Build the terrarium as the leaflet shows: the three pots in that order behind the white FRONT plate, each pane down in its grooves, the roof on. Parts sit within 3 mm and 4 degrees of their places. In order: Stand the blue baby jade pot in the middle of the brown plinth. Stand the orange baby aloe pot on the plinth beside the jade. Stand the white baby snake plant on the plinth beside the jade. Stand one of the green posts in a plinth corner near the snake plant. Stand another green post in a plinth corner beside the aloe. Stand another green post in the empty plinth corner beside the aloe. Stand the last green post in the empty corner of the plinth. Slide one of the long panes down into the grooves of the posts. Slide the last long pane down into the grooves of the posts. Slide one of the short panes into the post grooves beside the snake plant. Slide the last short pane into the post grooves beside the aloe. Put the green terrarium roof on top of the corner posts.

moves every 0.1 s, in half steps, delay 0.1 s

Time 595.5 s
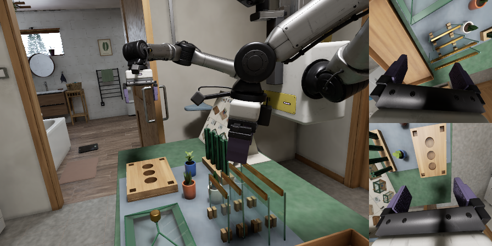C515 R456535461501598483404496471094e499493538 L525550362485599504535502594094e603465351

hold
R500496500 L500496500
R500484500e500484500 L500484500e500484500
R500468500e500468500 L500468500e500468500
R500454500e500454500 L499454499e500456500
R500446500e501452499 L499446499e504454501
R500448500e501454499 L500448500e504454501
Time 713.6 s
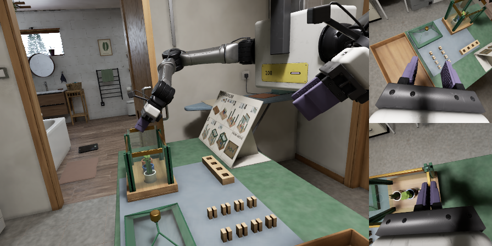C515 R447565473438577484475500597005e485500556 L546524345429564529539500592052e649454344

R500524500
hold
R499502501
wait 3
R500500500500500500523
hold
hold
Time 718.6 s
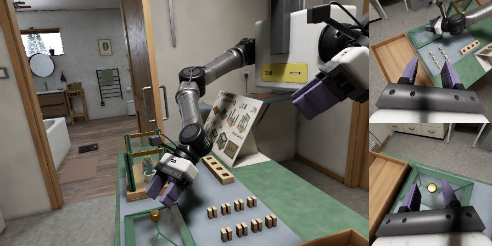C515 R475582369441558443431500572050e505522471 L546524345429564529539500592052e649454344

R484538485
R491524489
hold
R499504499
hold
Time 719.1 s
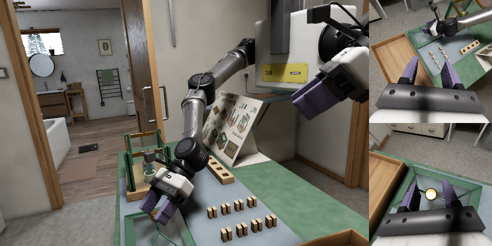C515 R472589365441557443430500572050e513529465 L546524345429564529539500592052e649454344

hold
R500500500500500500460
R500500500500500500460
R500500500500500500460
R500498500500500500460
R500498500500500500465
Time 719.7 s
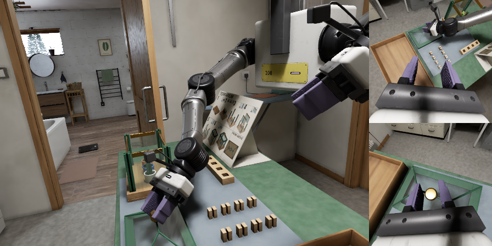C515 R472589366441557443430500572035e513529465 L546524345429564529539500592052e649454344

hold
hold
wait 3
R500486500
R499468501
R497440506
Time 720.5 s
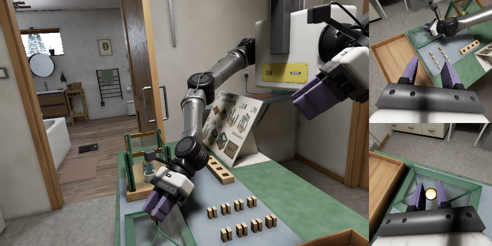C515 R472587366441557443430500572025e513528465 L547524345429564529539500592052e649454344

R496416513e450436527
R494398521
R490392529500502500500
R490392532
R493392534e459424541
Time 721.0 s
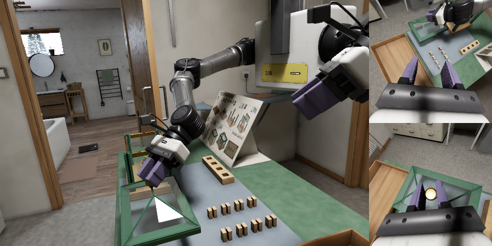C515 R471564371441558444431500572025e501514473 L546524345429564529539500592052e649454344

R489398544e460424553
R485408560e457432564
R481430580500502500500e457448582
R478450594e458458592
R476472603e461470601
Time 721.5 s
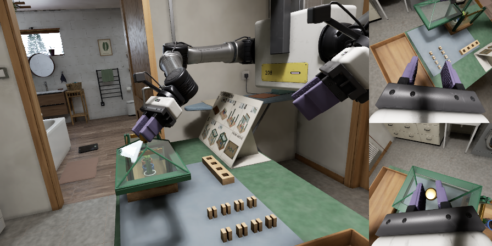C515 R468542386440557444432500573025e490496488 L546524345429564529539500592052e649454344

R474488607e466482607
R473498611e472492607
R475500613e479494606
R475500613500502500500e486490607
R475500610
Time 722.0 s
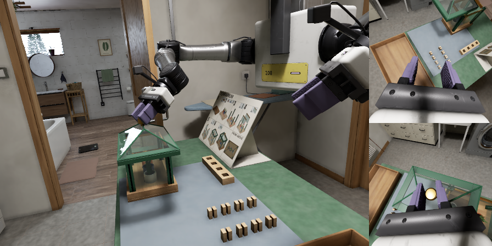C515 R462540413440557444432500573025e482492515 L546524345429564529539500592052e649454344

R475500610
R474500607e504496605
R477502599
R481504583
R488520560
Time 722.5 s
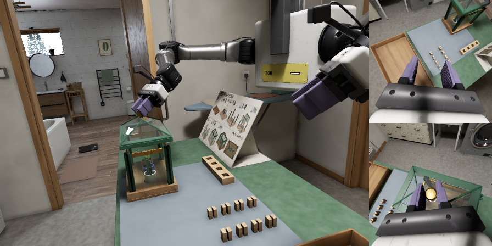C515 R456540440440557444432500574025e482491542 L546524345429564529539500592052e649454344

R493530537500502500500
R496528516
R497518506e500506500
R497508500
R500502500
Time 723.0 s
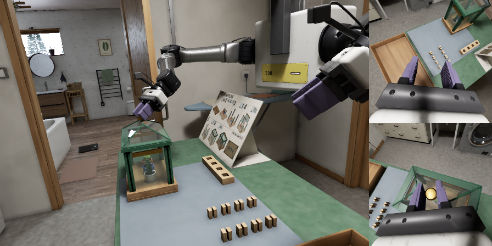C515 R454546446439557445433500574025e484495550 L546524345429564529539500592052e649454344

hold
hold
hold
R499502499
R499508499
R501512499
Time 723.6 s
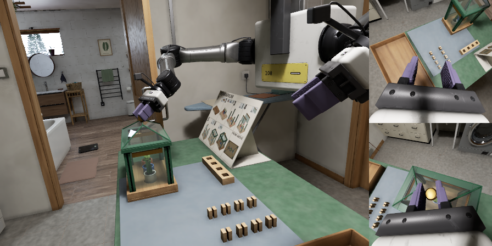C515 R454546446439557445433500574025e484495550 L546524345429564529539500592052e649454344

R501514499
R500516500
R500516500
R500510500
hold
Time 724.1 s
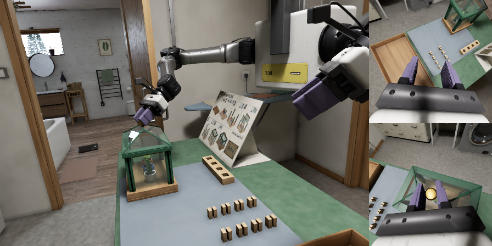C515 R455550446439557445433500574025e483497549 L546524345429564529539500592052e649454344

hold
hold
R499502501501500501540
R500502500501500501540
R500502500500500500540
R500500500500500500539
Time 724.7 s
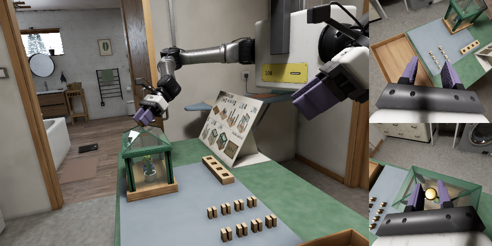C515 R454550446439557445433500574031e483498549 L546524345429564529539500592052e649454344

hold
hold
hold
hold
R503496503
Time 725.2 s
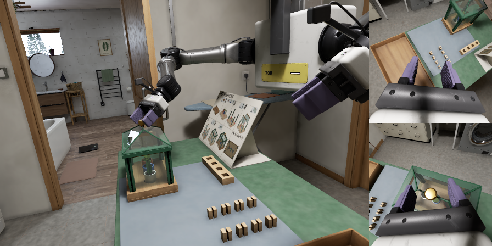C515 R454551446439557445433500574070e483498549 L546524345429564529539500592052e649454344

R507486507
R515470514e505476515
R523450522e507464525 Le500500500
R534436531e512460541
R543426539e516460547
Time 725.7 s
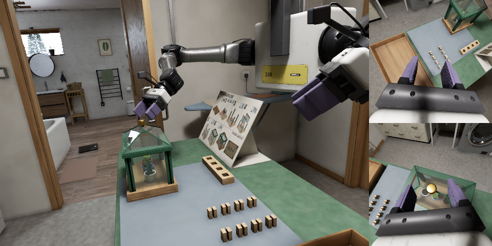C515 R457545449439557445433500574070e484494552 L546525345429564530539500592052e649455345

R548432542e519466550
R551428545e523460549
R550428543
R544434541
R537446534
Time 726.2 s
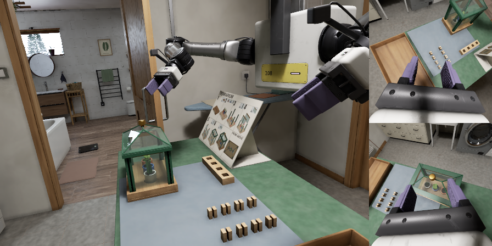C515 R470525461439557445433500574070e489484565 L546524345429564529539500592052e649455344

R525464523
R515480511
R504492504
hold
R500500500
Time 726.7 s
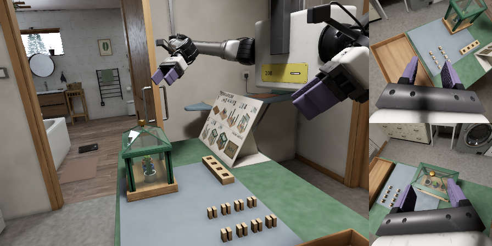C515 R475518465439557445433500574070e493481571 L546524345429564529539500592052e649454344

hold
hold
hold
hold
hold
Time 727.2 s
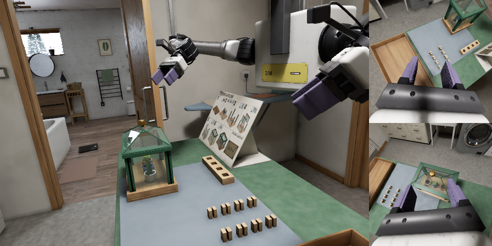C515 R475518465439557445433500574070e493481571 L546524345429564529539500592052e649454344

hold
hold
hold
hold
hold
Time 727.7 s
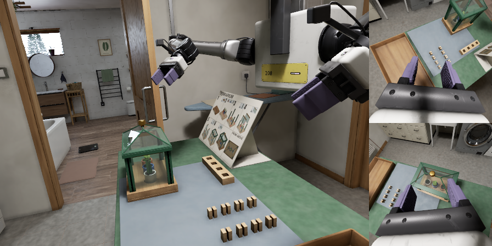C515 R475518465439557445433500574070e493481571 L546524345429564529539500592052e649454344

done
